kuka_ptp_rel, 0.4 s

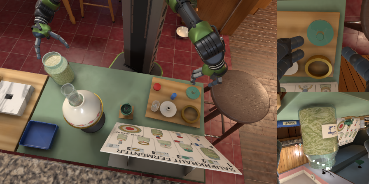R joints 58 -6 58 87 -69 131, 379 -283 841, 47 81 -34, -86 51 1, 126, tips 0 -75 146, 12 74 147, -12 74 147. L joints 52 -24 108 -34 -60 -119, 208 459 886, 0 0 -100, -20 98 1, 58, tips 0 38 145, 12 -37 147, -12 -37 147. Torso joints 799. Base. Camera 674 323 1534, -39 -14 -91, -46 89 6

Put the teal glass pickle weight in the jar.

R: PTP_REL {A1 -0.12, A2 0.48, A3 -0.76, A4 0.09, A5 0.12, A6 -0.13}
L: PTP_REL {A1 -0.67, A2 -0.05, A3 0.09, A4 -0.39, A5 -0.40, A6 0.63}
SET_base({forward 13.1, left -10.1, turn_left 0.10})
